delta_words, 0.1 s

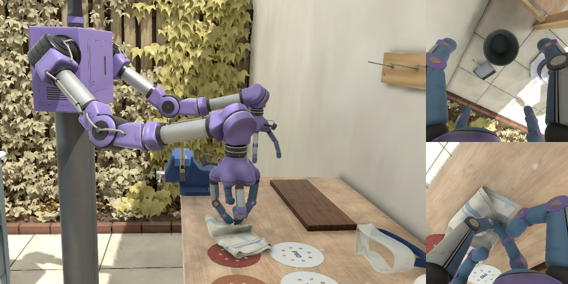R 70 454 1071, 0 100 0, 99 0 16, 0, tips 0 -9 178, 34 0 133, 0 10 178, -34 0 132. L 206 461 1845, 0 100 0, -10 0 -99, 195, tips 0 110 179, 110 0 179, 0 -110 179, -110 0 179. Camera 1354, 1 22 98, 100 -3 0

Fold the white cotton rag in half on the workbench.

R left 1 up 9 away 1 ccw 1t500502499i500500500m500492496r500500500 L right 0
